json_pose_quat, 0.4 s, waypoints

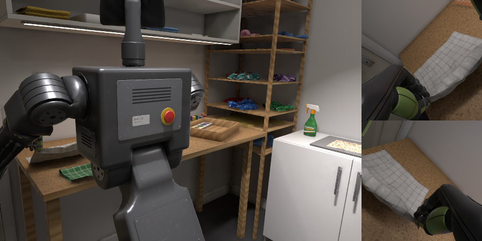R 546 -67 91, 0 0 -100, 99 17 0, 0, tips 14 41 124, 21 49 125, 3 46 125, -13 47 122, -28 49 109. L 547 138 91, 1 0 -100, -98 18 -1, 0, tips 16 -34 123, 21 -47 124, 3 -46 124, -12 -47 122, -28 -49 109. Base. Camera -608 382 453, 73 -65 -22, -66 -75 3
{"right": {"position": [0.546, -0.067, 0.091], "rotation": [0.000, -0.645, -0.764, 0.000], "gripper": 0.000, "thumb": [0.014, 0.041, 0.124], "index": [0.021, 0.049, 0.125], "middle": [0.003, 0.046, 0.125], "ring": [-0.013, 0.047, 0.122], "little": [-0.028, 0.049, 0.109]}, "left": {"position": [0.547, 0.138, 0.091], "rotation": [0.003, -0.639, 0.769, -0.003], "gripper": 0.000, "thumb": [0.016, -0.034, 0.123], "index": [0.021, -0.047, 0.124], "middle": [0.003, -0.046, 0.124], "ring": [-0.012, -0.047, 0.122], "little": [-0.028, -0.049, 0.109]}, "base": [0.000, 0.000, 0.000]}

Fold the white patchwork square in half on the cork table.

{"right": {"position": [0.571, -0.065, 0.087], "rotation": [0.007, -0.645, -0.764, 0.005], "thumb": [0.019, 0.074, 0.106], "index": [0.019, 0.028, 0.115], "middle": [0.005, 0.039, 0.120], "ring": [-0.013, 0.048, 0.122], "little": [-0.028, 0.050, 0.109]}, "left": {"position": [0.571, 0.140, 0.087], "rotation": [-0.003, -0.639, 0.769, 0.003], "thumb": [0.019, -0.065, 0.108], "index": [0.019, -0.029, 0.115], "middle": [0.005, -0.038, 0.120], "little": [-0.028, -0.050, 0.109]}}
